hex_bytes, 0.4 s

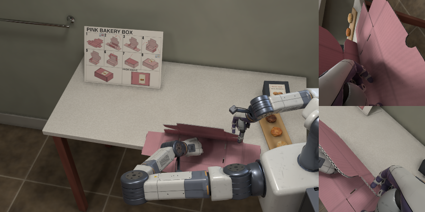R 250 1350 1123, -19 94 -29, -20 26 95, 33, tips 15 13 125, 15 79 125, 7 44 75, -10 40 66, -21 39 60. L 67 1523 1180, -9 80 60, -99 -2 -12, 30, tips 15 -16 124, 15 -77 125, 6 -44 75, -10 -40 66, -22 -39 59. Camera 1540, -4 72 69, 100 5 0

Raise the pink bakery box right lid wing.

7BB8EF72D8297FA813A818008008007FD80F80D800800800800800800800800800800800800800800800A99800800800800800800800800800800800800800800800
